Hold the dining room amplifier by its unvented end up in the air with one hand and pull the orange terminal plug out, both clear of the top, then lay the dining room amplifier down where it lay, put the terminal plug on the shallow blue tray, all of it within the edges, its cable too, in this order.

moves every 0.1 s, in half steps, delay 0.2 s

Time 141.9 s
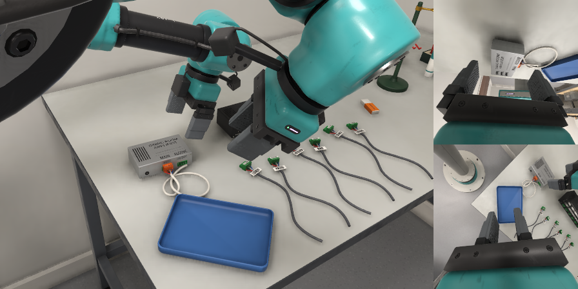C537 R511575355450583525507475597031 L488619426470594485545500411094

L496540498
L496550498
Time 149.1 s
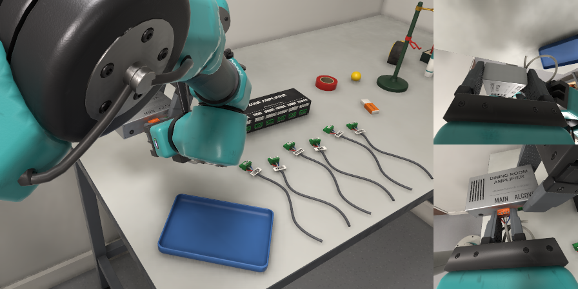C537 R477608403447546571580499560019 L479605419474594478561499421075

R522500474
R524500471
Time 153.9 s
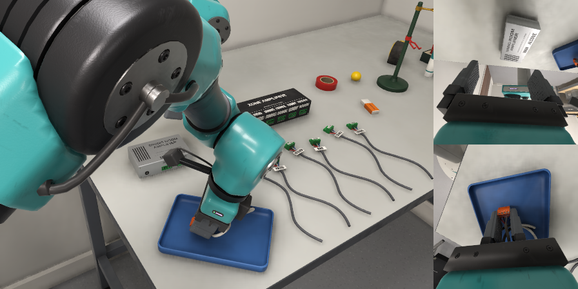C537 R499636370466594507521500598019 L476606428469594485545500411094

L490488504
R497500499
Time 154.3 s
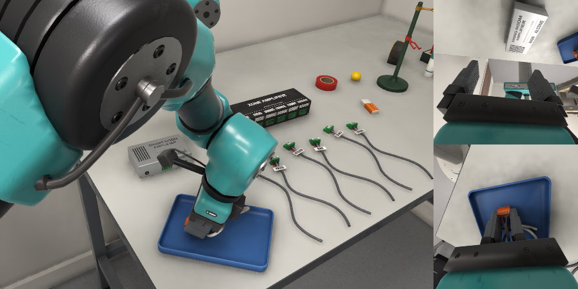C537 R497636371466594507521500598019 L473602429469594485545500411094

R500500500500500500514
hold
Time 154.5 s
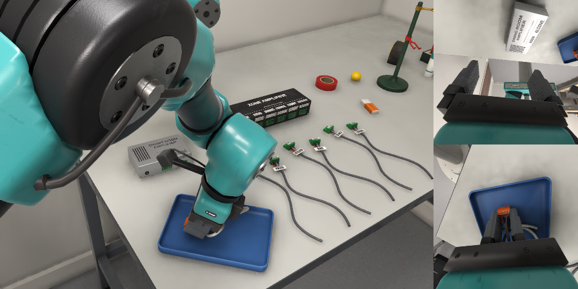C537 R497636370466594507521500598019 L473602429469594485545500411094

hold
hold
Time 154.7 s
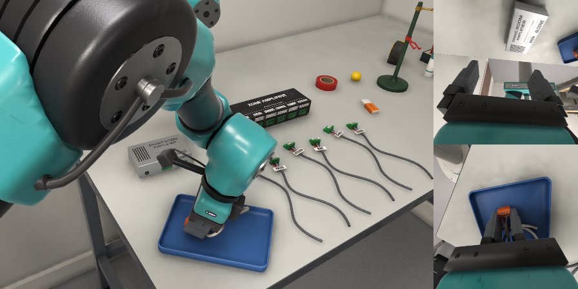C537 R497636370466594507521500598031 L473602429469594485545500411094

hold
hold
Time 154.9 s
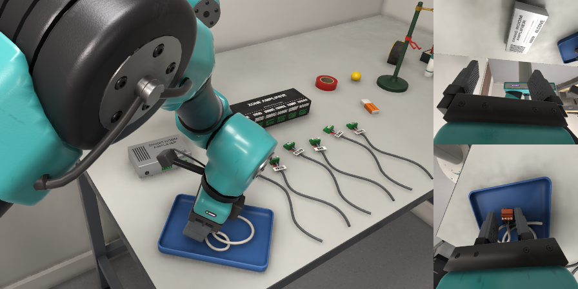C537 R497636370466594507521500598033 L473602429469594485545500411094

hold
R500488500
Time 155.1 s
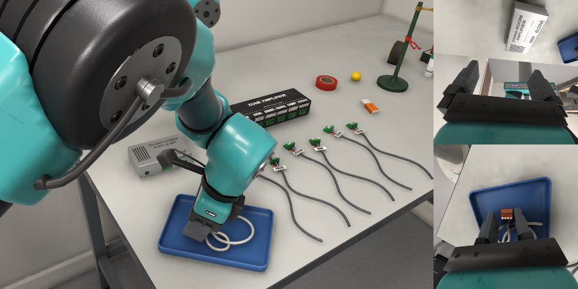C537 R497636370466594507521500598033 L473602429469594485545500411094

R500472500
R500456500
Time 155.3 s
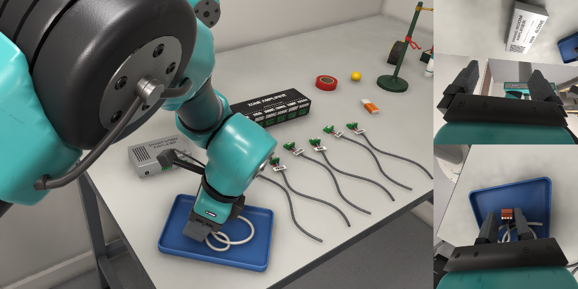C537 R497634370466594507521500598033 L473602429469594485545500411094

R502446499
R501432494
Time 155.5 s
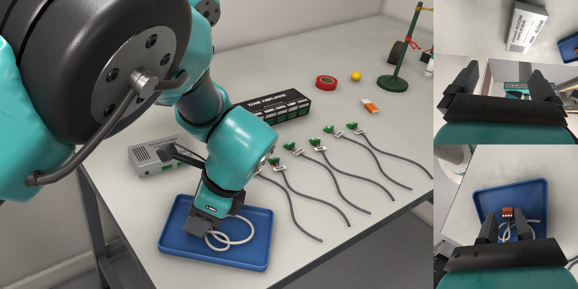C537 R497629370466594507521500598033 L473602429469594485545500411094

R500424486
R503422472
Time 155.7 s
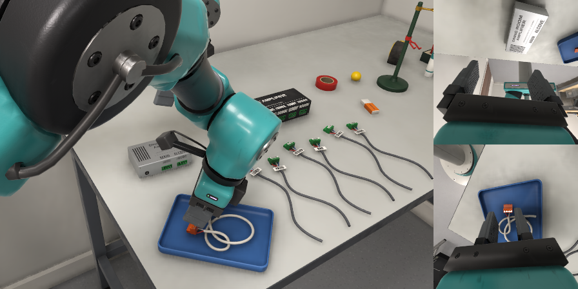C537 R497621369466594507521500598033 L473602429469594485545500411094

R506430461
R506438461
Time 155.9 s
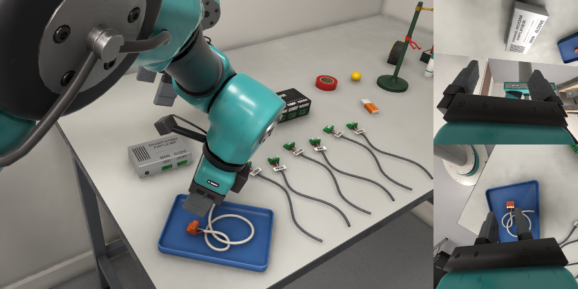C537 R498613366466594507521500598033 L473602429469594485545500411094

R505452466
R504462473
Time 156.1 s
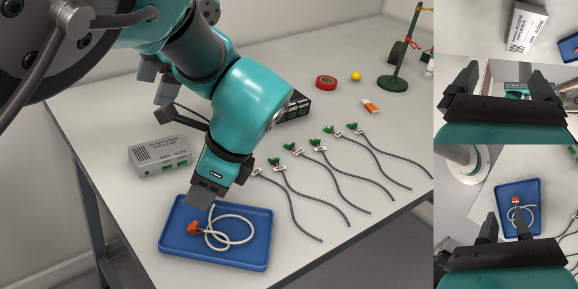C537 R498606362466594507521500598033 L473602429469594485545500411094

R504472481
R501486490
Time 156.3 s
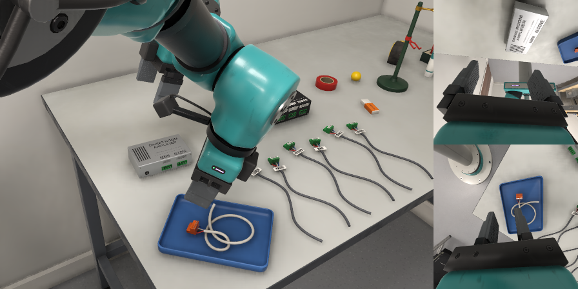C537 R499602359466594507521500598033 L473602429469594485545500411094

hold
R500500500
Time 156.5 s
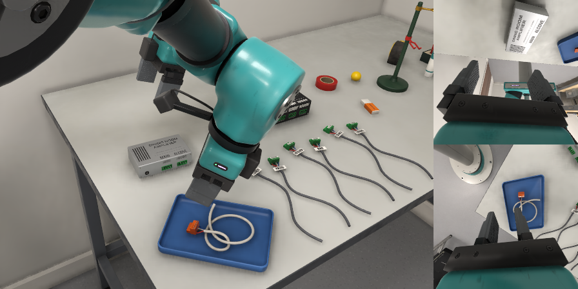C537 R499601358466594507521500598033 L473602429469594485545500411094

hold
hold
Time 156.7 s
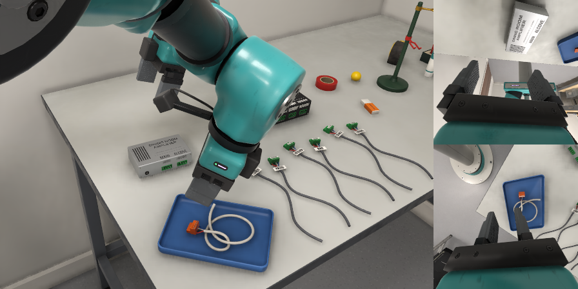C537 R499601358466594507521500598033 L473602429469594485545500411094

hold
hold
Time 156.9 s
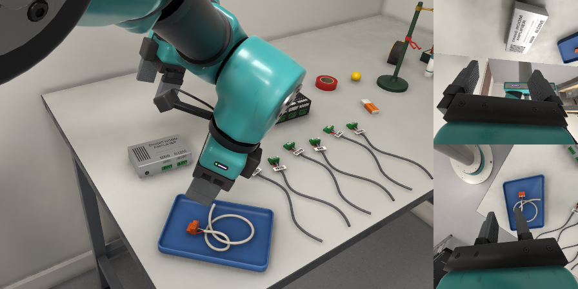C537 R499601358466594507521500598033 L473602429469594485545500411094

hold
hold
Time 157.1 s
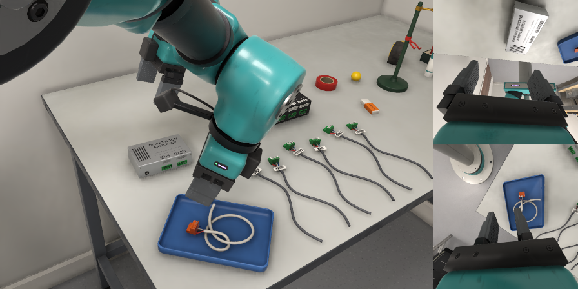C537 R499601358466594507521500598033 L473602429469594485545500411094

hold
hold
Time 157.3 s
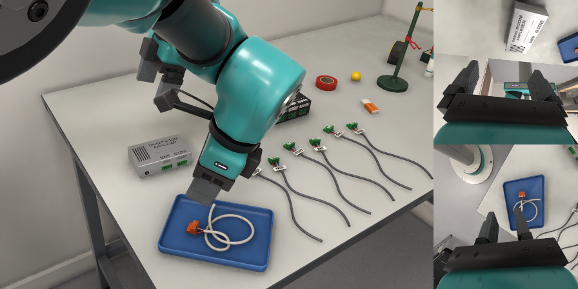C537 R499601358466594507521500598033 L473602429469594485545500411094

done
